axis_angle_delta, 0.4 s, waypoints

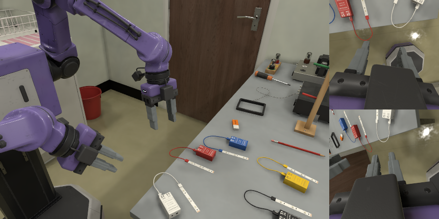R 511 61 145, 34 59 -73, -9 -76 -65, 20. L 526 254 164, 19 -8 -98, -31 -95 2, 58. Camera 840 -197 558, -47 69 -54, 82 57 1

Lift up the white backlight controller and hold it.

right position: 1.6 -2.1 -3.2; rotation: 0.88 -0.39 -0.26 28.0
left position: 9.0 -12.0 -6.3; rotation: -0.17 -0.57 -0.80 13.0
